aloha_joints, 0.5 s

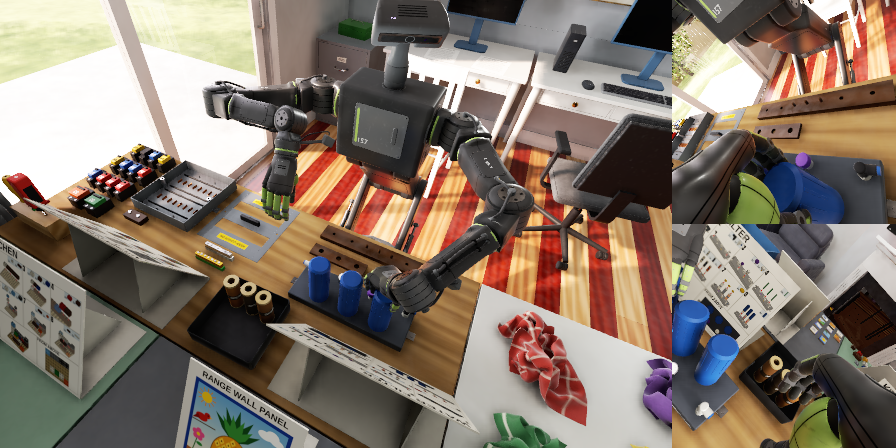R joints 93 48 -80 129 -114 84 -114, 428 -118 268, 0 -1 -100, 97 26 0, 53, tips 15 13 124, 21 81 125, 4 81 125, -12 81 122, -28 83 109. L joints 92 34 -104 63 131 -95 -115, 491 208 161, 1 -1 -100, 78 63 0, 50, tips 21 -16 124, 20 -81 125, 3 -81 126, -13 -72 122, -28 -76 109. Torso joints 362. Base. Camera 966 264 891, -63 -28 -72, -45 89 5
[1.613, 0.598, -1.809, 1.104, 2.289, -1.653, -2.006, 0.52, 0.021, -0.016, 0.124, 0.020, -0.081, 0.125, 0.003, -0.081, 0.126, -0.013, -0.072, 0.122, -0.028, -0.076, 0.109, 1.628, 0.835, -1.388, 2.244, -1.994, 1.458, -1.993, 0.56, 0.015, 0.013, 0.124, 0.021, 0.081, 0.125, 0.004, 0.081, 0.125, -0.012, 0.081, 0.122, -0.028, 0.083, 0.109, 0.362, 0.000, 0.000, 0.000]

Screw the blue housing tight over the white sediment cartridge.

[1.613, 0.595, -1.808, 1.098, 2.288, -1.663, -2.013, 0.75, 0.019, 0.001, 0.124, 0.020, -0.096, 0.125, 0.003, -0.094, 0.126, -0.012, -0.090, 0.122, -0.028, -0.092, 0.108, 1.628, 0.834, -1.388, 2.244, -1.994, 1.458, -1.993, 0.78, 0.015, 0.002, 0.124, 0.021, 0.093, 0.125, 0.004, 0.092, 0.125, -0.012, 0.093, 0.122, -0.027, 0.092, 0.108, 0.362, 0.000, 0.000, 0.000]
